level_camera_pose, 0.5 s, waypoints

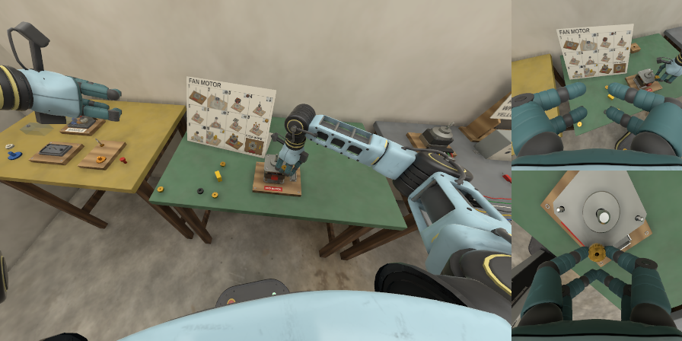R 121 504 386, 1 100 0, 71 0 71, 17, tips 18 -16 130, 19 17 131, -19 4 126, -19 -5 127. L -302 206 348, 35 57 74, 90 0 -43, 24, tips 19 20 109, 19 -20 109, -19 -20 109, -19 20 109. Base. Camera 1443, 0 79 61, 100 0 0
R530626346501600500571500571017t500500500i500500500m500500500r500500500 L425551337535557574590500457024t500500500i500500500m500500500r500500500 B500500500

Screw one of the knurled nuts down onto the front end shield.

R529626345500600500593500537004t501530483i500455467m500470475r500531475
